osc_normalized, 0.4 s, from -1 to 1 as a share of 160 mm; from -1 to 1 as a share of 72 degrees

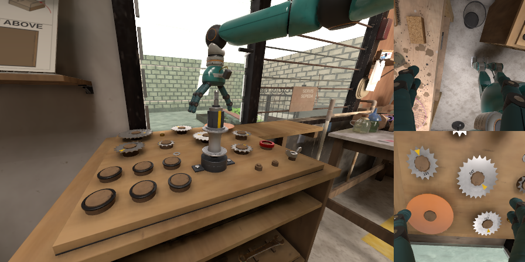R 592 -350 118, 0 4 -100, 0 100 4, 126, tips 0 -87 138, 12 86 139, -12 86 139. L 301 367 361, 0 0 -100, 0 -100 0, 126, tips 0 75 145, 12 -74 147, -12 -74 147. Base. Head -30 16. Camera 180 -46 180, 83 -48 -27, -50 -87 0

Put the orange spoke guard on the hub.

[0.278, -0.423, -0.227, 0.009, 0.003, 0.000, -1.00, 0.000, 0.000, 0.000, 0.000, 0.000, 0.000, 0.000, 0.000, 0.000, 0.000, 0.000, 0.000, 0.000, 0.000, 0.000, -1.00, 0.000, 0.000, 0.000, 0.000, 0.000, 0.000, 0.000, 0.000, 0.000, 0.000, 0.000, 0.000, 0.000, 0.000]
